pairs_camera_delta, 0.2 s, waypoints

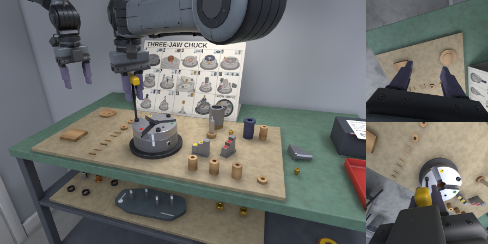R -137 -74 666, 2 91 42, 89 -21 41, 22. L -363 -137 823, 2 90 43, 69 -33 65, 62. Base. Camera 382, -2 -90 -43

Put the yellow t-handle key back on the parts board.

R: position x=+0 y=-3 z=-2 grip=-10 | L: position x=+0 y=+1 z=+1 rotation rx=-0.1 ry=+0.2 rz=+0.1 | base forward=+1 left=+0 turn_left=+0.0
